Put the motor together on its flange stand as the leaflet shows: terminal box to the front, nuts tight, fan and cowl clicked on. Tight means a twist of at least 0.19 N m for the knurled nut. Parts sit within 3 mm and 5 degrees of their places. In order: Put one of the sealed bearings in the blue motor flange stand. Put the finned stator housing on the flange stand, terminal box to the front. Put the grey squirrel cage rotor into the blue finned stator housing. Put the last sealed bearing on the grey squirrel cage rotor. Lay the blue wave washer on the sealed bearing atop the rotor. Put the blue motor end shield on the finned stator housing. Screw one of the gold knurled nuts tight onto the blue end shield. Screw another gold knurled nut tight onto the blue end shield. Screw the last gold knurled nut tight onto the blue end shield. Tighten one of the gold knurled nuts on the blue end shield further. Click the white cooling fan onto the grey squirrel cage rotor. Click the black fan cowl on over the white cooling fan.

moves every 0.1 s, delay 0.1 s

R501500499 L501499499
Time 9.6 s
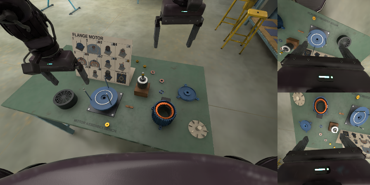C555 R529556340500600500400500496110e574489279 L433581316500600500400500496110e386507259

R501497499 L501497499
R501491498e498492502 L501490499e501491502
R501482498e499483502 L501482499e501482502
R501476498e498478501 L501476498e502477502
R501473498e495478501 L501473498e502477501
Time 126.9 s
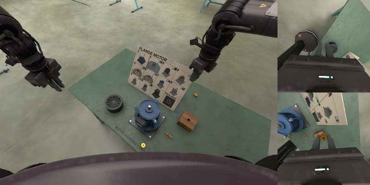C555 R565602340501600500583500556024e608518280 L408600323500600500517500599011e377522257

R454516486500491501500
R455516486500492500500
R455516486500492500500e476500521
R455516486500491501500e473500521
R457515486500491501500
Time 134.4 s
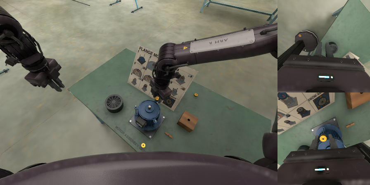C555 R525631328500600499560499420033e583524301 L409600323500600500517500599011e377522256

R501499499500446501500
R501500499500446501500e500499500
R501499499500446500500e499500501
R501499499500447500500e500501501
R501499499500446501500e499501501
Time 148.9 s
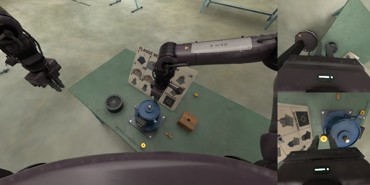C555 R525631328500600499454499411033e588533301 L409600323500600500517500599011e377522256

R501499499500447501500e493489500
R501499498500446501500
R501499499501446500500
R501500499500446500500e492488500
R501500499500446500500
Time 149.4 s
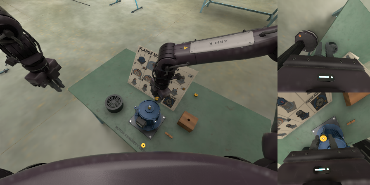C555 R525631328501600500552500414033e585527301 L409600323500600500517500599011e377522256

R501499499500446501500
R501499499500446501500e497497500
R501499499500446500500
R501500499500447500500e497500501
R501499499500447500500
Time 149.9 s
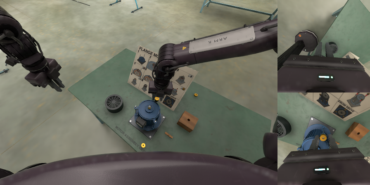C555 R525631328501600500600499500033e582522300 L409600323500600500517500599011e377522256

R501499499500446501500e499503501
R501499499500446501500e501503501
R502500499500446500500e501503501
R501500499500446500500e499502501
R501500499500446500500
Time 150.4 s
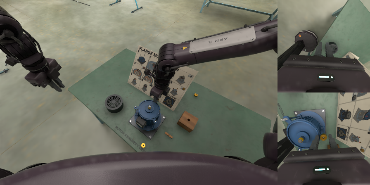C555 R525631328500600500552500586033e582522300 L409600323500600500517500599011e377522256

R501499499500446500500e499500501
R501499499500446500500
R501500499499446500500e501502501
R501499499499446500500
R501499499500446501500
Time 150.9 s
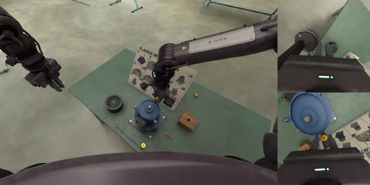C555 R525631328501600499453501588033e582522301 L409600323500600500517500599011e377522257

R501499499500449501483
R501500498500465500500
R501499499500483500500
R501499499500494500500
hold
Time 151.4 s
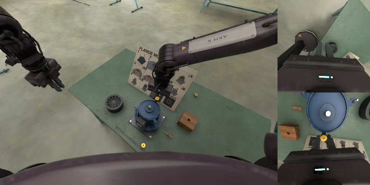C555 R525631328500600500409500542024e580518300 L409600323500600500517500599011e377522256

hold
hold
R502499498500500500490
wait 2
R502499498500523500500
R502500498500546500500
R503500498500554500500
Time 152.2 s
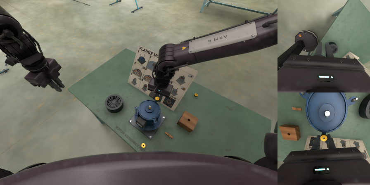C555 R525631328500600500415500553023e581519300 L409600322500600500517500599011e377522256

R503499498500555500500
R502499498500556499500
R502500498500556499500e503511503
R502500498500555500500
R502500498500554500500
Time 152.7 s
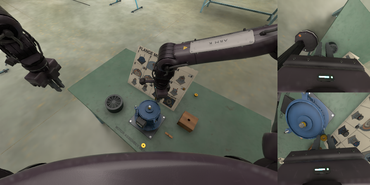C555 R525631328500600500501500600023e585526301 L409600322500600500517500599011e377522256

R503500498500555500500
R503499498500555500500e503510501
R503499498500555500500
R502500498500555499500
R502500498500555499500
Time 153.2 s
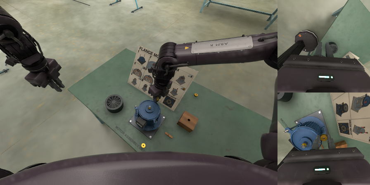C555 R525631328500600500586500551023e588532301 L409600322500600500517500599011e377522256

R502500498500554500500e498501501
R503500498500554500500
R503499498500555499500e498501501
R503499498500554499500e497496501
R503500498500554500500
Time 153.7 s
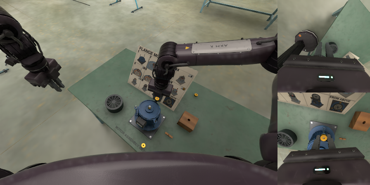C555 R525631328500600500588500452023e589534301 L409600322500600500517500599011e377522256

R503500498500555499500e496500502
R503500498500555499500e495498502
R503500498500554500500
R503499498500554500500e497500501
R503499498499555500500e496497501
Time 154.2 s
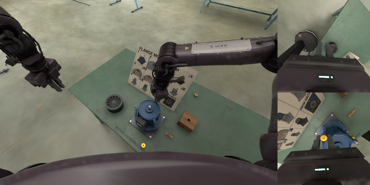C555 R525631328500600500504500400023e589535301 L409600322500600500517500599011e377522256

R503500498499555499500e496501502
R503499498500554499500e498499501
R503499498500554500500
R503499498500555500500e500507501
R503499498500552500515
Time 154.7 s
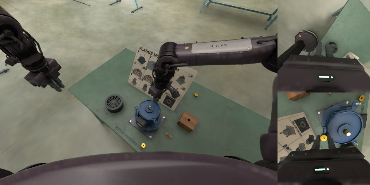C555 R525631328500600500417500445023e589534301 L409600322500600500517500599011e377522256

R503499498500535500510
R503499498499518500500
hold
R502499498500502500500
hold
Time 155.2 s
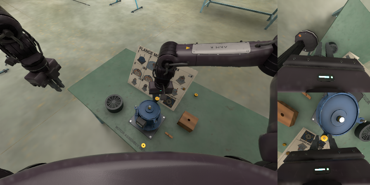C555 R525631328500600499400500497033e590537301 L409600322500600500517500599011e377522256

hold
R500500500
hold
hold
hold
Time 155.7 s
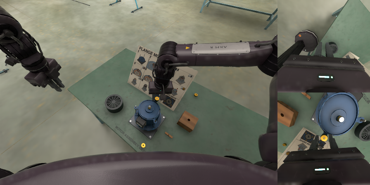C555 R525631328500600500400500498033e589537301 L409600323500600500517500599011e377522256

R501499499500477500500e496494501
R501499499500454500500
R501499498500447500500
R501500499500446500500e494490501
R501500499500446500500
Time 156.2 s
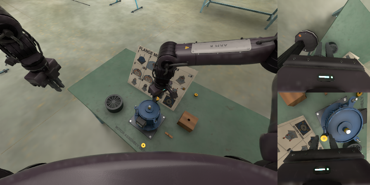C555 R525631328500600500422500438033e588534301 L409600323500600500517500599011e377522256

R501499499500446500500e495488500
R501499498500446500500
R501499499500446501500
R501499499500446501500e494487499
R502499499500446500500
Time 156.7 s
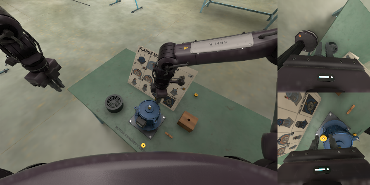C555 R525631328500600500513500401033e586529301 L409600323500600500517500599011e377522256

R501499499500446500500
R501500499500446500500
R501500499500446500500
R501499499500446500500e497496500
R501499499500447501500
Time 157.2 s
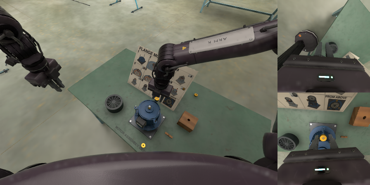C555 R525631328501600500592499460033e582522301 L409600323500600500517500599011e377522256

R501499499500447501500e499503501
R501499499500446500500
R501500499500446500500e500502501
R501499499500446500500
R501499499500446500500e500502501
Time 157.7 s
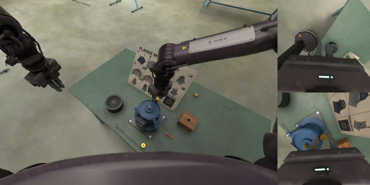C555 R525631328501600500582500558033e582522300 L409600323500600500517500599011e377522256

R501499499500446501500
R502500499499446501500e501503501
R501499499500446500500
R501500499500446500500e500502501
R501499499500446500500
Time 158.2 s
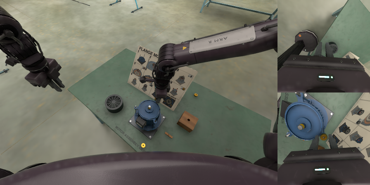C555 R525631328500600500492500600033e582522300 L409600323500600500517500599011e377522256

R501499499500447500500
R501499499500446500500
R501500498500449500482
R501499499500465501500
R501499499500483500500
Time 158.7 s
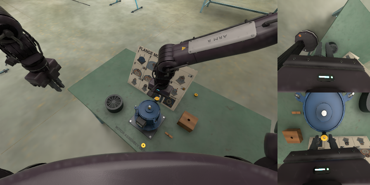C555 R525631328501600500413500550033e580518300 L409600323500600500517500599011e377522256

R501500499500494500500
hold
hold
R503500498500500500491
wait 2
R503500498500521500500
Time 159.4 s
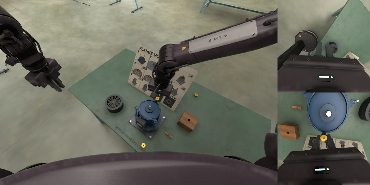C555 R525630328500600500409500541023e580517299 L409600323500600500517500599011e377522256

R503500498500542500500
R503500498500549500500
R503500498500550500500
R503500498500550500500
R503500498500550500500
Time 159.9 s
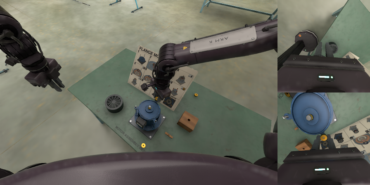C555 R525630328500600500463500593023e583522300 L409600322500600500517500599011e377522256

R503500498500550499500
R503500498500550499500e501511503
R503500498500549500500
R503500498500550500500
R503500498500550500500
